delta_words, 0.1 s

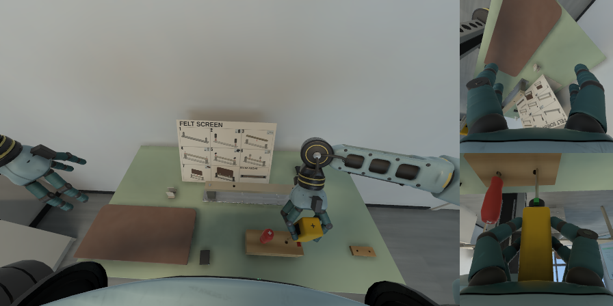R 197 458 97, -4 79 -62, 100 -1 -7, 35, tips 18 -26 130, 19 26 130, -19 26 130, -19 -25 131. L -414 367 196, 15 98 10, -53 0 84, 112, tips 19 66 131, 19 -66 131, -19 -66 131, -19 66 131. Base. Camera 679, 0 78 63, 100 0 0

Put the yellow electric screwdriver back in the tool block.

R down 2 tipaway 0 close 15t500524491i500464484m500464484r500535484 L left 1 tipaway 0 B500500500
